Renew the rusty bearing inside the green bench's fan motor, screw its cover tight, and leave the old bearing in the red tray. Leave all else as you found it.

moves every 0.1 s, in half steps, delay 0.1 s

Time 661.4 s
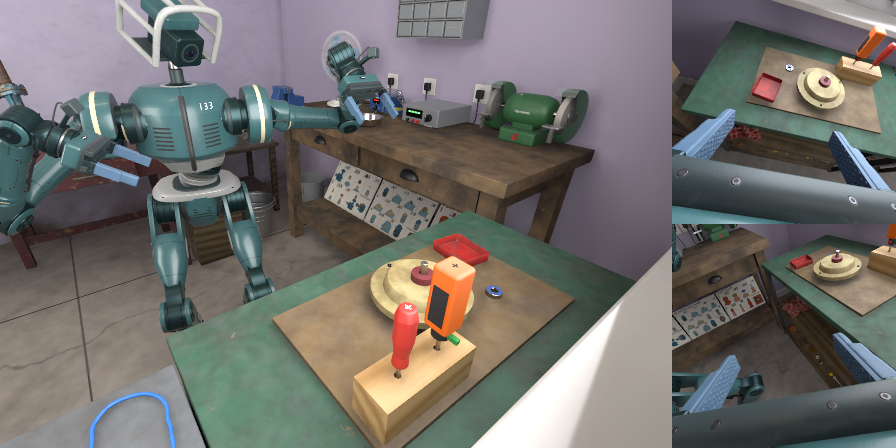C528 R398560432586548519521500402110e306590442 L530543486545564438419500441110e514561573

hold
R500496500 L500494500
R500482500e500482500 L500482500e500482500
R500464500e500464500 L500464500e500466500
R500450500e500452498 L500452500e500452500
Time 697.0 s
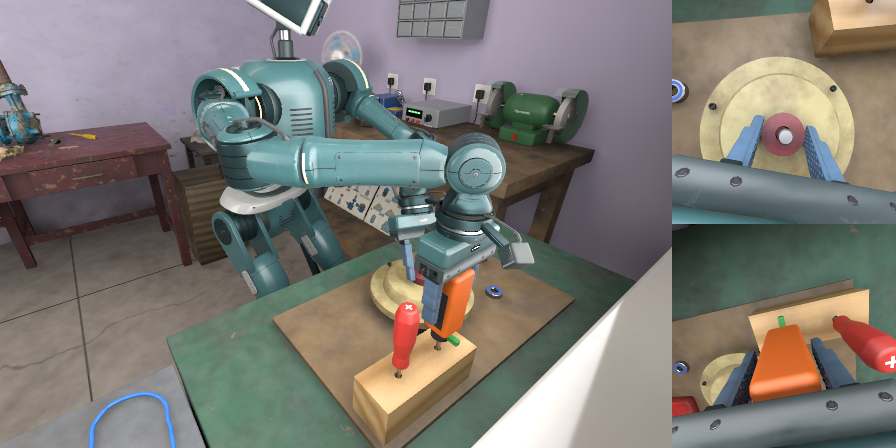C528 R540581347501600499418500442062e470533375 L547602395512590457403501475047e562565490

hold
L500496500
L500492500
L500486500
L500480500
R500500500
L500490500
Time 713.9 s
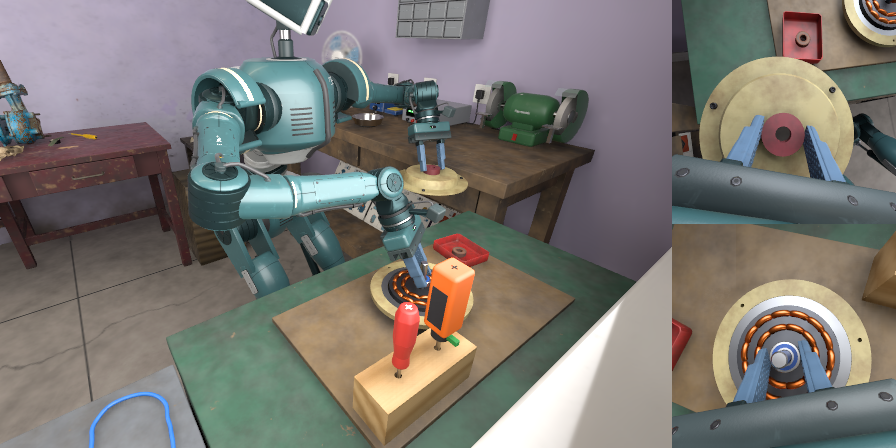C528 R547604395543588480457500410034e457547372 L572579491511590457403501475047e568543588

hold
hold
hold
hold
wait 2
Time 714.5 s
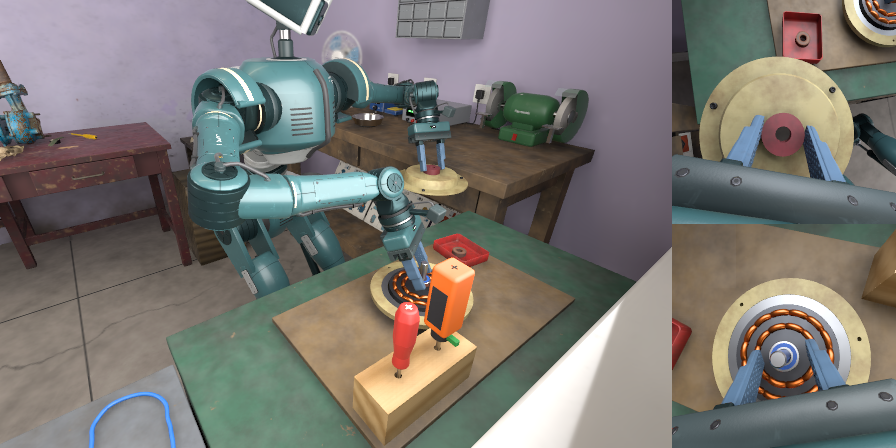C528 R547604395542588480457501410050e457547372 L572579491511590457403501475047e568543588

hold
R500502500
hold
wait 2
R500474502 L493498474
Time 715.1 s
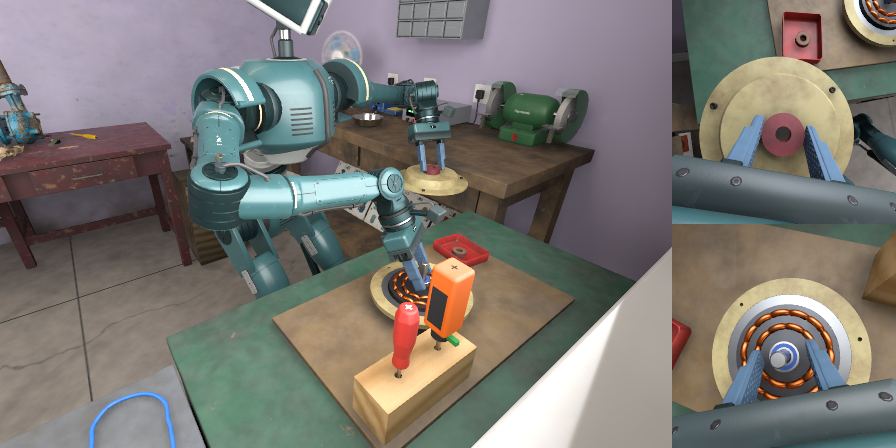C528 R547605395542588480457501410050e457547372 L572579491511590457403501475047e568543588

R500446500 L485498447
R500416496 L476498415
R498400490500502500520 L471496397
R495396472 L466496388
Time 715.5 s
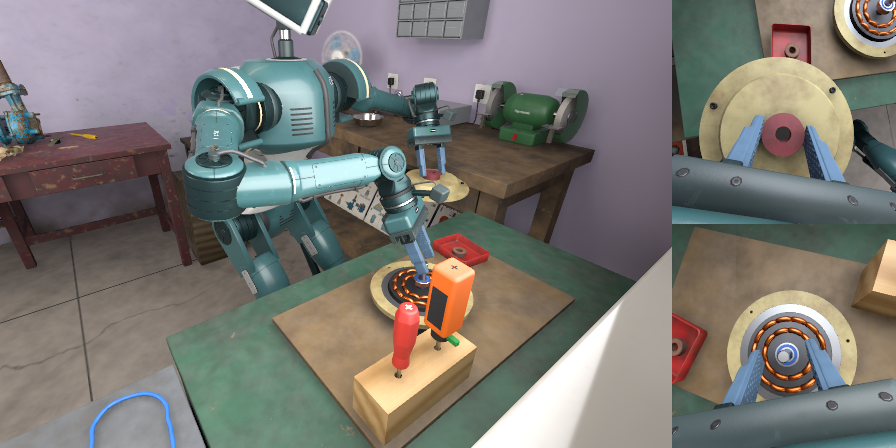C528 R547592394543588480457501410050e457543371 L569580478511590458403501475047e575554575

R492402450500500500500 L466496386
R487410435e468454492 L466498388
R484412429 L468498387
R484416423500506502500 L468498387
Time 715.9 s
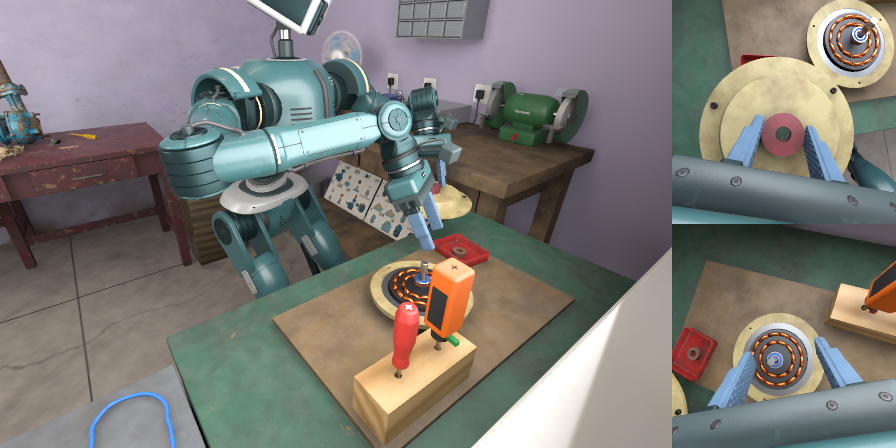C528 R545571384542588480457501410070e452534370 L562580454512590458403501475047e581563543

R484426419502514506500 L469496389
R480440417506528510500 L469496389
R478456415511540513500 L468496387
R478476425513546515500 L468498387
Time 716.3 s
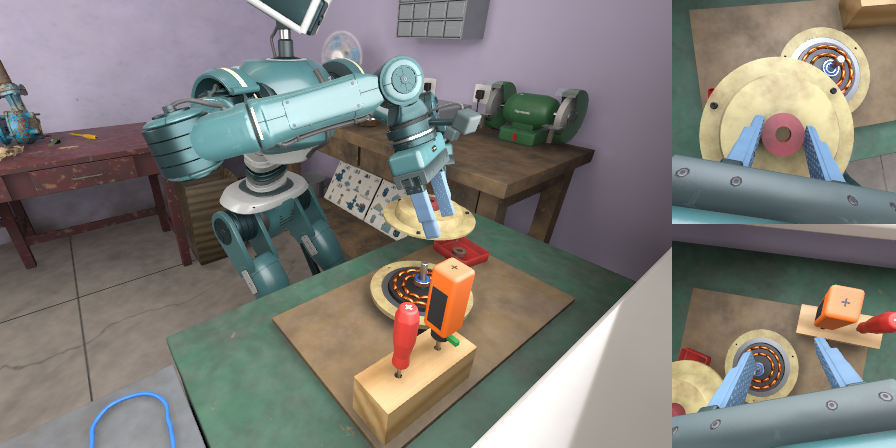C528 R541557367535591478444502417070e449527370 L556579431512590458403501475047e578563518

R481490435513546515500 L468498387
R483498449509542516500 L468498387
R488500463507534512500 L471498391
R493502480504520506500 L476510411
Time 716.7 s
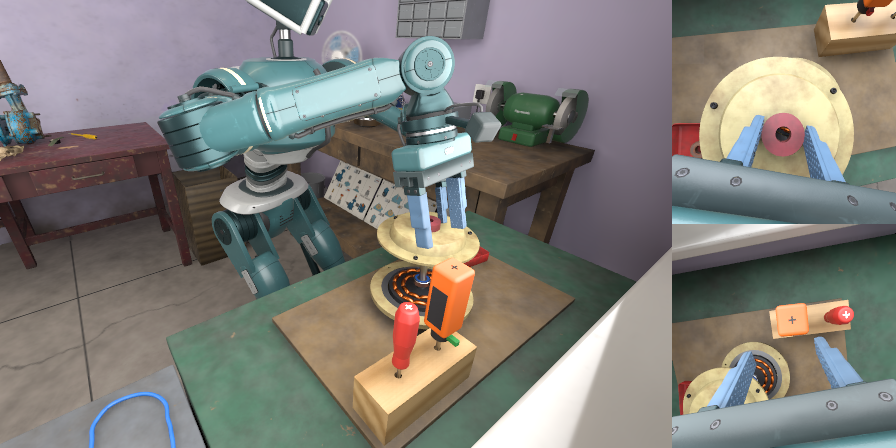C528 R537555354518596478421501439070e455524371 L550580407511590458403501475047e571559497

L483524437498500500500
L492536466
L499542488
R500500500 L502546500
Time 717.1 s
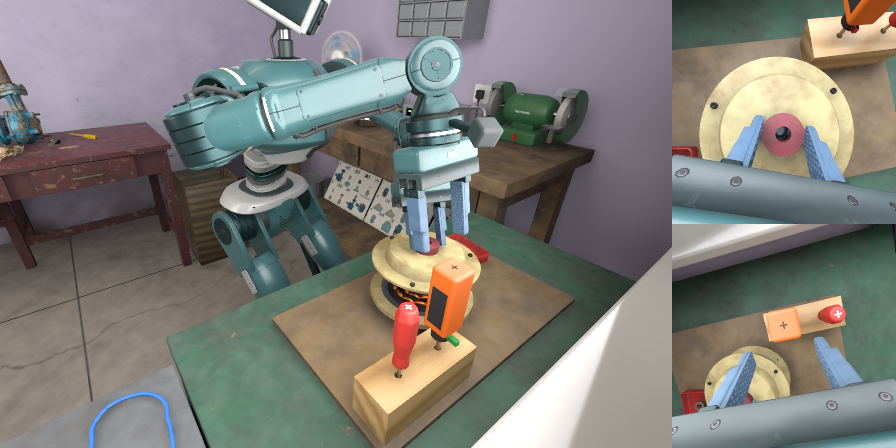C528 R536555353515597479418500443070e457523371 L546585395512590458403501475047e563557486

L502546502
L500540502
L500532502
L500516500
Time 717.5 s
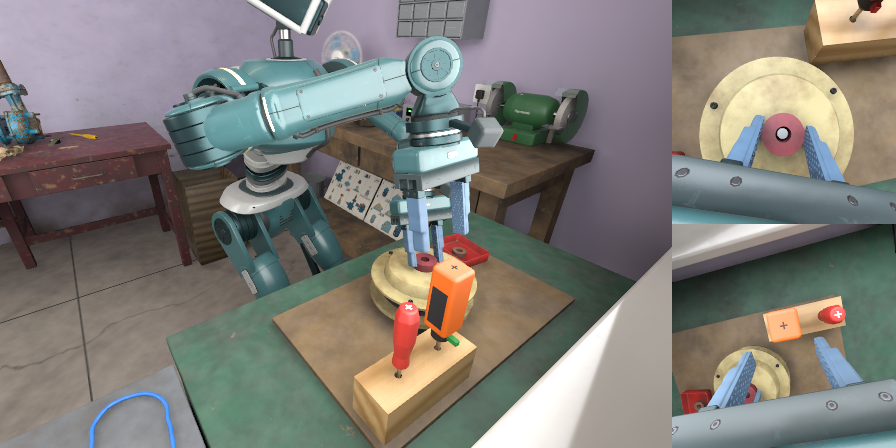C528 R536555352515597479418500443070e456523371 L547595396511590457403500475047e562562488

hold
hold
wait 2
L500530500500496500500
L502556500498494500500
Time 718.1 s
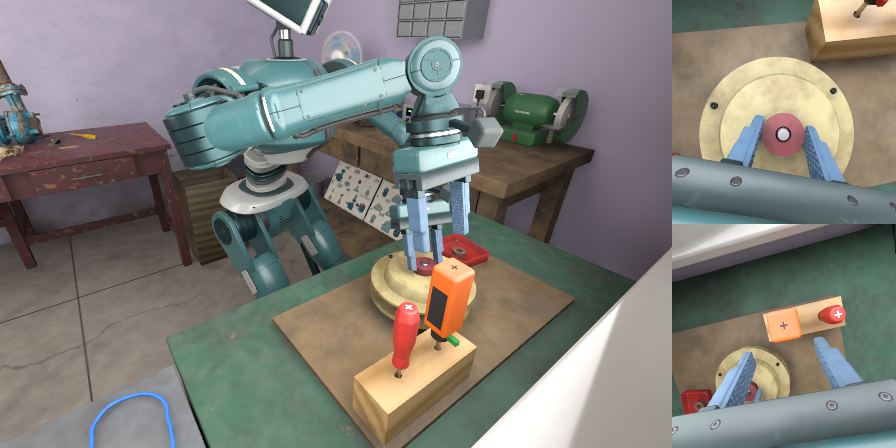C528 R536555352515597479418500443070e456523371 L547596395511590457403500475047e562563489

L500540502
L500500502500500500500
L498498502
L498500500
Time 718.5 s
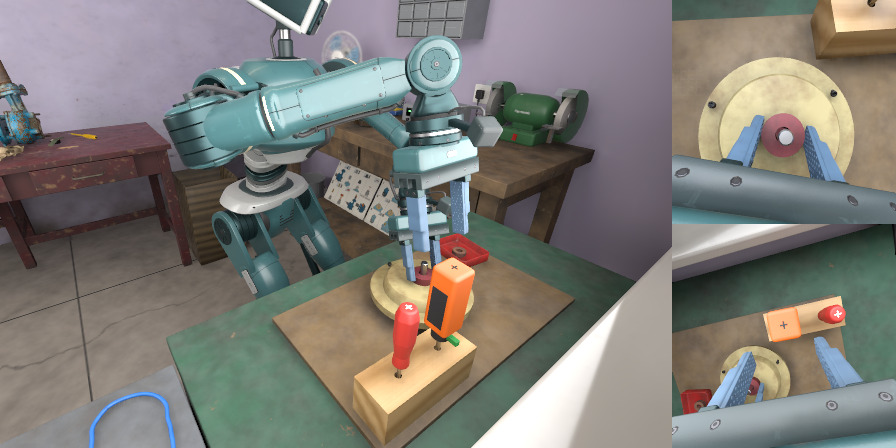C528 R536555353515596479418500443070e456523371 L547603395512589457404500472047e561566490

hold
hold
L500500500
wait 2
L500494500
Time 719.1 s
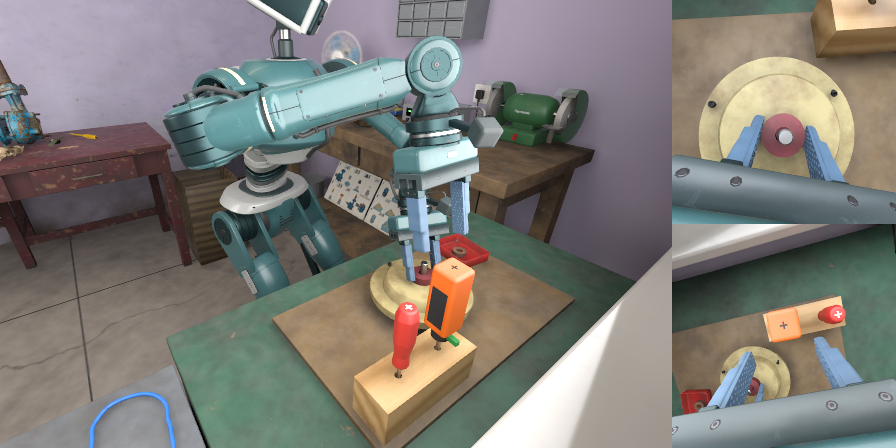C528 R536555352515596479418500443070e456523371 L547603395512590457404500473047e561566489

L500490500
L500488498
hold
hold
